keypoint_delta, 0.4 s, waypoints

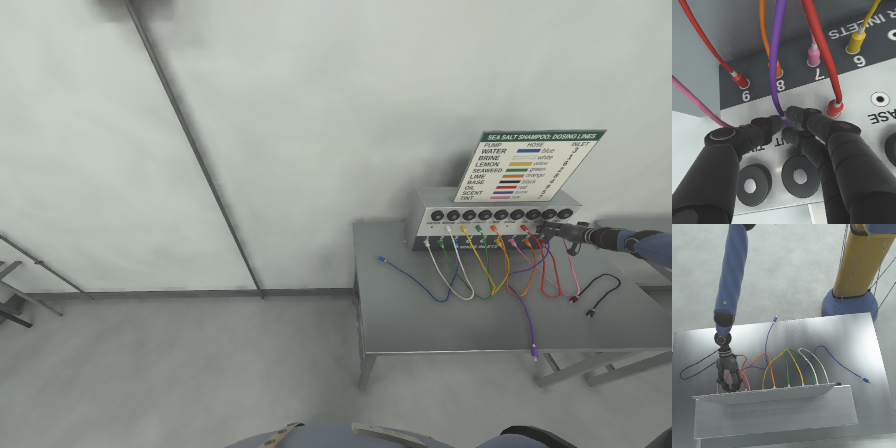R 932 708 712, 3 61 79, -94 -26 23, 0, tips 0 -13 176, 15 11 178, -15 8 177. Base. Camera 1745, 0 68 73, 100 1 0

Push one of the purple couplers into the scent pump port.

R499500513505500499496497501t500503499i500494498m500500500 B500500500
